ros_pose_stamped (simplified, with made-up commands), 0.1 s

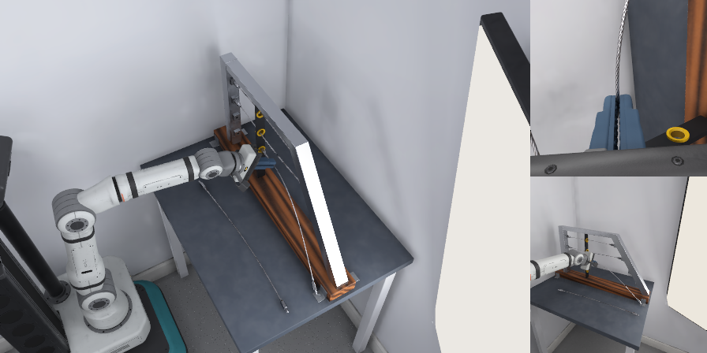R 677 -40 178, 88 0 -47, -47 2 -88, 2. Base. Camera 194 -910 1322, 30 56 -77, 88 -48 -1
pose: {position: {x: 0.6768, y: -0.0396, z: 0.1781}, orientation: {x: -0.600, y: 0.614, z: -0.361, w: 0.365}}
gripper: {position: 0.0024}
base: {forward: 0.0000, left: 0.0000, turn_left: 0.000}

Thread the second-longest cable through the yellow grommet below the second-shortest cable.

pose: {position: {x: 0.6765, y: -0.0396, z: 0.1786}, orientation: {x: -0.601, y: 0.613, z: -0.361, w: 0.365}}
gripper: {position: 0.0000}
